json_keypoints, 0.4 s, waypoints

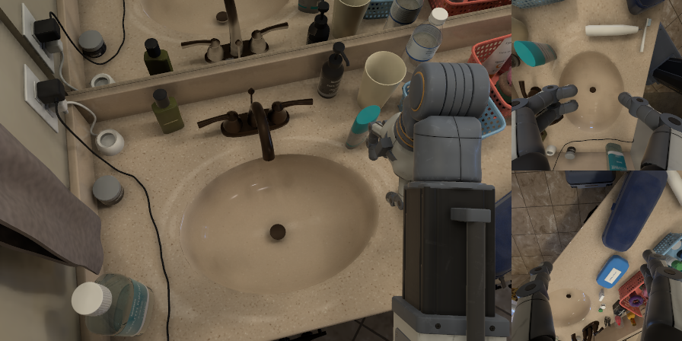R 676 38 254, 0 0 -100, 0 100 0, 126, tips 0 -75 146, 12 74 147, -12 74 147. L 487 419 219, 0 0 -100, -75 -66 0, 54, tips 0 39 138, 12 -33 132, -12 -33 132. Camera 168 460 859, 31 20 -93, 53 -85 -1
{"right": {"points": [676.6, 38.0, 373.5, 676.4, -35.2, 253.6, 676.3, 110.9, 253.4], "thumb": [0.0, -74.9, 145.6], "index": [11.5, 73.6, 146.7], "middle": [-11.5, 73.6, 146.7]}, "left": {"points": [487.0, 418.6, 339.0, 458.7, 394.3, 219.1, 514.6, 443.1, 218.9], "thumb": [0.0, 38.8, 138.0], "index": [11.5, -32.5, 131.8], "middle": [-11.5, -32.5, 131.8]}}

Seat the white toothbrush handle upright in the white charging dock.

{"right": {"points": [676.5, 38.1, 373.5, 676.3, -35.1, 253.6, 676.3, 111.0, 253.4]}, "left": {"points": [495.8, 393.3, 318.1, 464.3, 379.6, 198.2, 526.7, 406.2, 197.9], "thumb": [0.0, 33.9, 130.8], "index": [11.5, -31.0, 130.4], "middle": [-11.5, -31.0, 130.4]}}
